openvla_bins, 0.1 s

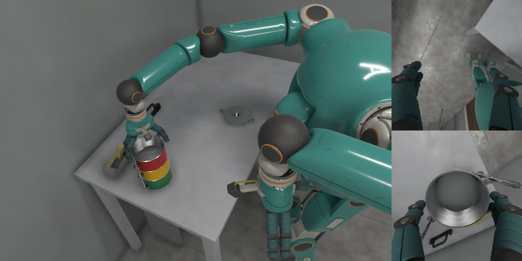R -161 57 984, 9 69 72, -86 43 -30, 123, tips 0 -70 147, 12 70 148, -12 70 148. L 149 173 596, 10 69 72, -4 -72 69, 126, tips 0 75 145, 12 -74 147, -12 -74 147. Base. Camera 903, -10 -69 -72

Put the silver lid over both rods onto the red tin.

127 118 117 128 128 128 255 128 128 128 128 128 128 128 128 128 128 128 128 128 128 128 255 128 128 128 128 128 128 128 128 128 128 128 128
